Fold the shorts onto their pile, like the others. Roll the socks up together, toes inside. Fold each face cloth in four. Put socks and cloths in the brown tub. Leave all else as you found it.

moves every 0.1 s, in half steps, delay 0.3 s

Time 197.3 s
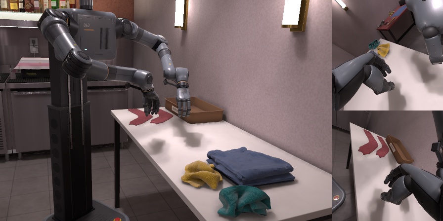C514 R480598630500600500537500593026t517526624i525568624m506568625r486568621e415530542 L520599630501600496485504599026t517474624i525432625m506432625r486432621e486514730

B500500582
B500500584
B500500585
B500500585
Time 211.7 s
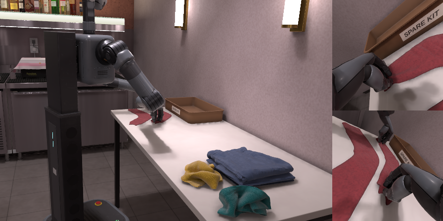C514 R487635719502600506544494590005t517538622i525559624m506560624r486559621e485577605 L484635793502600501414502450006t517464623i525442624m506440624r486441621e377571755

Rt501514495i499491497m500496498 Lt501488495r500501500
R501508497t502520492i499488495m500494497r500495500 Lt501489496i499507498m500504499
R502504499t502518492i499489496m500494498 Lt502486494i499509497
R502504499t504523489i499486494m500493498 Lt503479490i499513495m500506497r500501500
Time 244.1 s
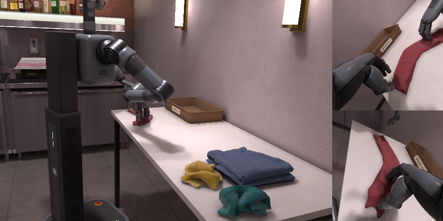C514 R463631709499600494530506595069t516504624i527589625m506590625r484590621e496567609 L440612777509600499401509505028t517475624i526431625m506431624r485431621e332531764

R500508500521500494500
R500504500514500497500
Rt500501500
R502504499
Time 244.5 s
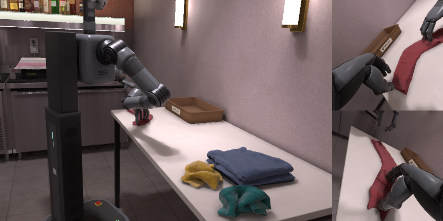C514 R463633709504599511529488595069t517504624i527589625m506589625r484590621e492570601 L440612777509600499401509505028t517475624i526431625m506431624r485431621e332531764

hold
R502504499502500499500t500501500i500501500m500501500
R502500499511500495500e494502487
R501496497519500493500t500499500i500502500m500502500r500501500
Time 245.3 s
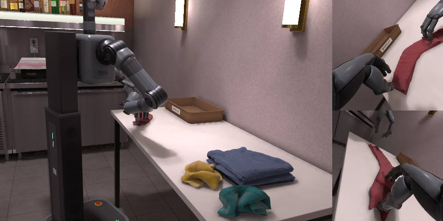C514 R463632709508597524528475593072t517503624i528590625m506591625r484590621e488571595 L440612777509600499401509505028t517475624i526431625m506431624r485431621e332531764

R499494494526500494500t500505500i500497500m500499500r501494500
R498494492524500495500t500502500i500498500m500498500r500498500
R497498490518500495500t500505500i500497500r500495500
R498500492513500495500t501515500i499491500m500494500r500496500
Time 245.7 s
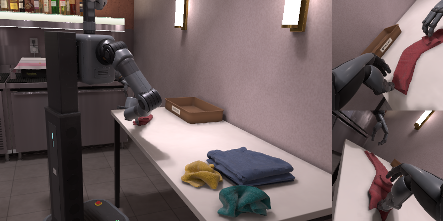C514 R462630708513590541526457586072t517502624i528591625m506591625r484590621e482573587 L440612777509600499401509505028t517475624i526431625m506431624r485431621e332531764

R498502492510500497500t500504500i500495500m500496500r500497500
R500502491508500498500t500501500m500495500
R499502494505500497500
Rt500498500
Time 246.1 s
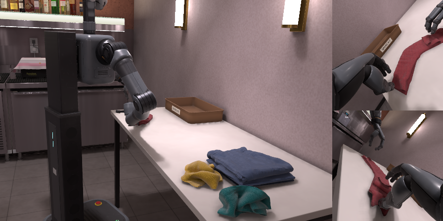C514 R462629706516584552524445580058t517512624i527584625m506587625r484584621e476575582 L440612777509600499401509505028t517475624i526431625m506431624r485431621e332531764

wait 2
R499500498t500499500i500499500r500495500
R497502495499500503500t500507500i500495500m500498500r501494500
R496504493t500502500i500498500r500498500
R496504493498500501500t500504500i500495500m500495500r500496500
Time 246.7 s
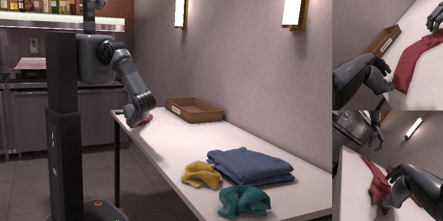C514 R462630705517582555523443579057t517511624i527584625m506584625r484584621e476574581 L440612777509600499401509505028t517475624i526431625m506431624r485431621e332531764

R497504495t500504500i500495500m500495500r500495500
R498504496498500501500m500493500
R500504496t500504500i500495500r500495500
R500504496496500502500t500504500i500495500m500495500r500495500
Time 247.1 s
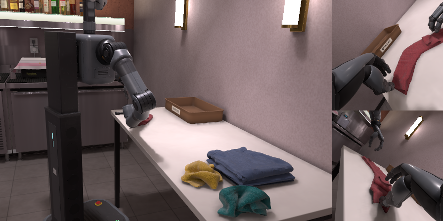C514 R461630704516583554524444579050t517514624i527580625m506582625r484580621e476574580 L440612777509600499401509505028t517475624i526431625m506431624r485431621e332531764

R499504498488500504500t500504500i500495500m500495500r500495500e504498504
R501504502480500505500t500504500i500495500m500495500r500495500
R502504504477500507500t500504500i500495500m500495500r500495500
R501504502473500509500t500504500i500495500m500495500r500495500
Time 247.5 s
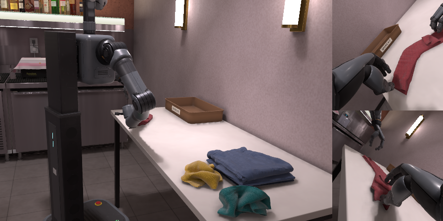C514 R461631703515584553524445580038t517520624i526574625m506575625r485573621e475574580 L440612777509600499401509505028t517475624i526431625m506431624r485431621e332531764

R501504502471500508500t500504500i500495500m500495500
R499506503471500508500t500504500m500496500
R500506504471500508500t500507498i500496499m500498499r500495500
R502506504471500508500t500501500i500499500m500499500r500499500
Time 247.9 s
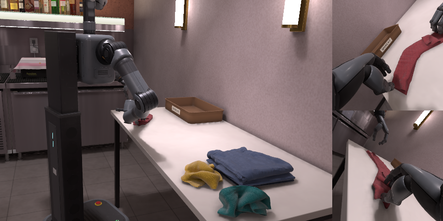C514 R461632703511592538527461588027t517525624i525568625m506569625r486567621e479573583 L440612777509600499401509505028t517475624i526431625m506431624r485431621e332531764

R502506504471500510500t500505499i500497499m500498499r500496500
R500506504473500509500t501511497i499493498m500496499r500496500
R499504503482500505500t500499500i500500501m500500501r500499500
Rt500501500i500499500m500499500r500497500
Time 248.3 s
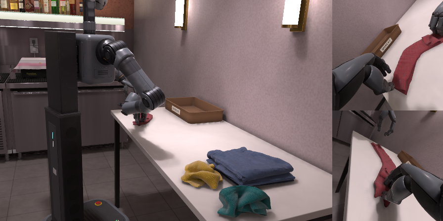C514 R461634703505598517528482594017t517531623i525563624m506565624r486563621e486571591 L440612777509600499401509505028t517475624i526431625m506431624r485431621e332531764

Rt500500501i500499500m500499500
Rt500501500i500499499r500497500
Rm500499500
Rt500498500i500501500r500498500
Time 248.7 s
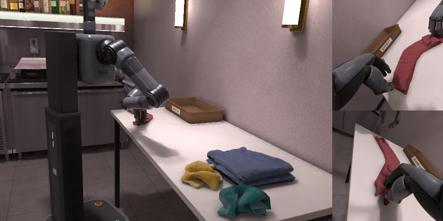C514 R461635703501600504529496596012t517534622i525561624m506563624r486561621e490570597 L440612777509600499401509505028t517475624i526431625m506431624r485431621e332531764

Rt500498501i500501501
Rt500498501
R500502500t500498501i500501501
R500504500
R500506500
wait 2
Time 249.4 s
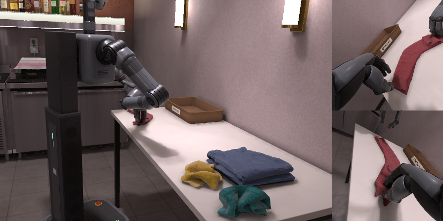C514 R461635703501600504529496596011t517534623i525560624m506562624r487557621e490570597 L440612777509600499401509505028t517475624i526431625m506431624r485431621e332531764

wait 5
Rr500501500
Rm500501500r500504500
Rt500504499i500498499m500499500r500500499
Rt501510497i500495498m500498499r500499500
Rt501514496i499493498m500496499
hold
Ri500496499r500499500
Rt501506498i500495499m500498500r500499500
R502506499r500498500
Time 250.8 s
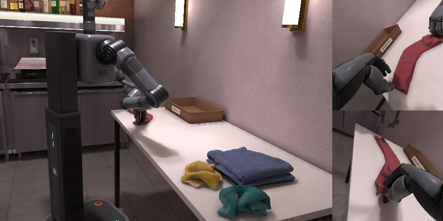C514 R461635704501600504529496596001t518541621i524557623m506560623r487557621e490570597 L440612777509600499401509505028t517475624i526431625m506431624r485431621e332531764

Rt501507498
Ri500495499m500498500
Rr500499500
Rt501508497i500494498m500498499r500499500
Rt501509497i499494498m500497499r500498500
hold
hold
Ri499493498
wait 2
R502494504487500505500
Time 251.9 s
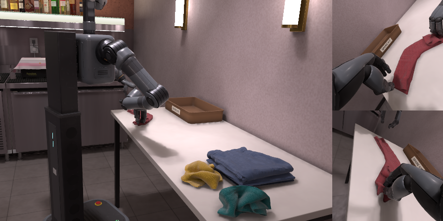C514 R461635704501600505529495596000t517542622i524556624m506556623r487553621e490570597 L440612777509600499401509505028t517475624i526431625m506431624r485431621e332531764

R505488506472500507500t501510496
R505486511469500509500r500499500
R504484512469500509500
R502482513469500509500
R505484513469498509500m500498500
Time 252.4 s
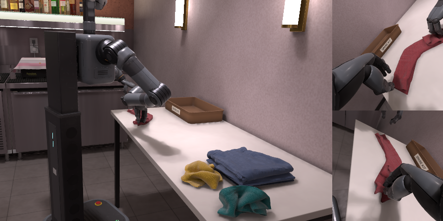C514 R461634704498600495529505596000t517542622i524556624m506556623r487553621e493569602 L440612777509600499401509505028t517475624i526431625m506431624r485431621e332531764

R505486515469498509500
R507488519469498509500
R506490521469498509500i499492497m500498499
R506492521469498509500
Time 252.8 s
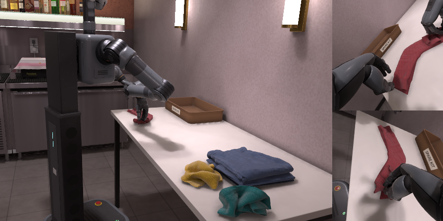C514 R462630706491595469527532591000t517542621i524556624m506556623r487552621e497566614 L440612777509600499401509505028t517475624i526431625m506431624r485431621e332531764

R505494522469498509500
R506498521471498508500
R507502523471498508500
R508504525471498508500
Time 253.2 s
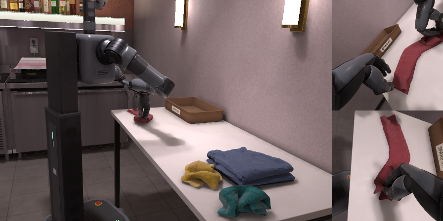C514 R463628710485584447523555581000t517542621i524556624m506555623r487552621e498564629 L440612777509600499401509505028t517475624i526431625m506431624r485431621e332531764

R507502528471498508500
R507502528470498506500
R507504528470498506500
R508506525472498507500
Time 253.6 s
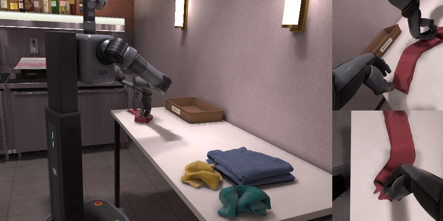C514 R464628714481568429517573566000t517542621i524556624m506555623r487552621e494562644 L440612777509600499401509505028t517475624i526431625m506431624r485431621e332531764

R505504515482498505500
R503500505
hold
hold
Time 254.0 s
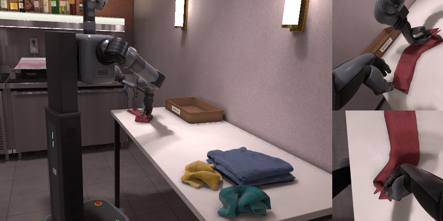C514 R465628719479552417512586550000t517542621i524556624m506555623r487552621e486559660 L440612777509600499401509505028t517475624i526431625m506431624r485431621e332531764

hold
hold
R501502506504500500500t501508497i499493497
R502504513508500498500t501502500i500497499m500501500r500503500
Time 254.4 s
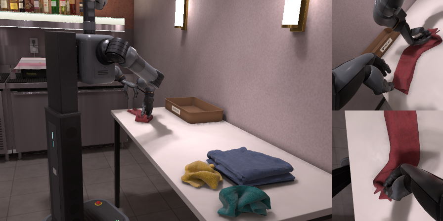C514 R466628720479549415512587548000t517543621i524556624m506555623r487552621e484559662 L440612777509600499401509505028t517475624i526431625m506431624r485431621e332531764

R503504514510500497500t500495502i500501500m500503501r499506500
R502502513512500496500t500491502i500504500m500505501r499508500
R502502513520500495500t500490502i500505500m500505501r499507500e521498478
R501500511528500493500t500493501m500503501r500504500
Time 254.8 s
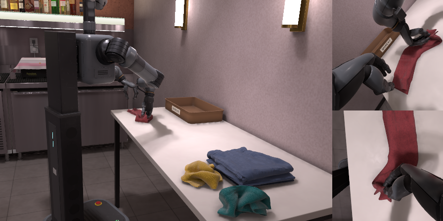C514 R466629721480553417512585551000t517542622i524556624m506556623r487553621e484559662 L440612777509600499401509505028t517475624i526431625m506431624r485431621e332531764

R502498508532500493500t500496500i500504500m500503500r500503500
R503498505534500492500t500498500r500503500
R503500505534500492500t500497500i500503500m500503500r500503500
R500500504532500493500m500503500r500503500
